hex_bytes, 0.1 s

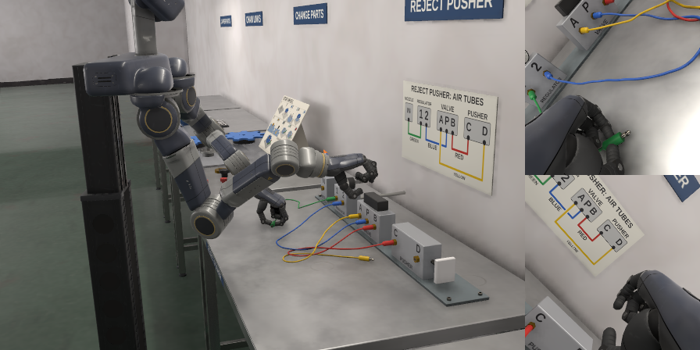R 245 403 1364, 61 79 3, 74 -59 34, 14, tips 17 26 106, 17 67 107, 6 44 75, -10 40 66, -22 39 59. L 11 636 1762, 0 100 -1, -98 0 20, 0, tips 18 -37 105, 19 -57 107, 6 -43 67, -9 -40 59, -21 -39 54. Base. Camera 631, -1 25 97, 100 4 0

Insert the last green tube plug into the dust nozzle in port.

800800800800800800DA28008008008008008008008008008008008008008008007F07FC7B1800800800FFF8008008008008008008008007F48017FB7F17FA7F27F1800800800
